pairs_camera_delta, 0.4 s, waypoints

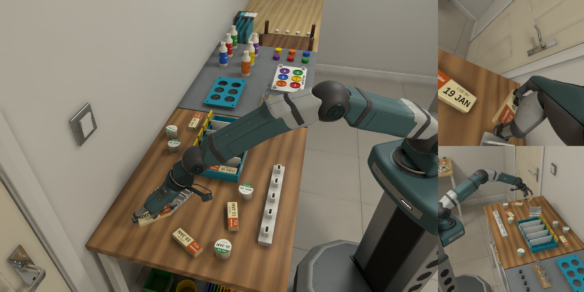R -176 198 987, -14 52 84, -84 39 -38, 57, tips 16 7 124, 21 42 64, 3 117 124. Base. Camera 866, -1 -76 -65

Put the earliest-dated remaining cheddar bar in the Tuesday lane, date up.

position x=+41 y=-70 z=+18 rotation rx=-2.9 ry=+6.9 rz=+5.1 grip=-15 thumb thumb_x=+0 thumb_y=+10 thumb_z=+0 index index_x=+0 index_y=-1 index_z=+1 middle middle_x=+1 middle_y=-10 middle_z=+3 | base forward=+0 left=+0 turn_left=+0.0
